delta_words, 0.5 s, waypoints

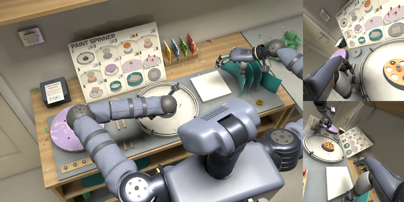R 319 1020 885, -23 97 8, -92 -25 31, 96, tips 15 -12 123, 24 105 124, 6 106 125, -10 40 66, -21 39 60. L -61 1089 693, -6 100 3, 85 6 -52, 3, tips 18 -33 106, 18 -59 108, 7 -44 63, -10 -43 56, -22 -42 51. Base. Camera 1199, -2 82 58, 100 3 0

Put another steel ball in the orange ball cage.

R right 0 tipaway 0t500500500i500500500m500500500r500500500l500500500 L right 81 down 10 away 58 cw 4 close 3t500494497i501507496m500500500r500500500l500500500 B500500500
